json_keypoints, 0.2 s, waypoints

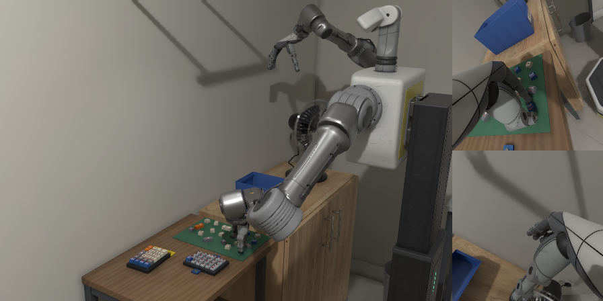R 535 -256 1382, 0 0 -100, 100 -6 0, 104, tips 9 -10 133, 25 112 135, 7 113 135, -11 113 131. L 408 252 833, 0 0 -100, -36 93 0, 11, tips 15 -31 134, 16 -70 135, 7 -47 80, -11 -43 71. Base. Camera -365 1536 1647, 52 -80 -30, -83 -55 1
{"right": {"points": [535.3, -255.8, 1502.2, 473.6, -251.8, 1382.2, 597.1, -259.6, 1382.2], "thumb": [8.8, -10.0, 133.1], "index": [24.9, 112.3, 134.9], "middle": [6.5, 112.7, 135.3], "ring": [-11.4, 113.2, 131.3]}, "left": {"points": [408.1, 251.9, 953.3, 402.7, 266.6, 833.3, 413.9, 237.4, 833.2], "thumb": [15.3, -31.0, 134.2], "index": [16.3, -69.7, 135.0], "middle": [6.7, -47.2, 80.1], "ring": [-10.9, -43.4, 71.1]}, "base": [0.0, 0.0, 0.000]}

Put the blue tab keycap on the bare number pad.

{"right": {"points": [535.2, -255.9, 1502.2, 473.4, -251.8, 1382.2, 596.9, -259.6, 1382.2], "thumb": [8.8, -9.9, 133.1], "index": [24.9, 112.2, 134.9], "middle": [6.5, 112.7, 135.4], "ring": [-11.4, 113.0, 131.4]}, "left": {"points": [413.6, 247.5, 946.3, 408.1, 262.4, 826.3, 419.5, 232.9, 826.3], "thumb": [15.7, -30.2, 134.0], "index": [16.5, -70.3, 135.3], "middle": [6.6, -47.1, 80.0], "ring": [-10.9, -43.5, 70.6]}, "base": [-0.1, 0.0, 0.000]}
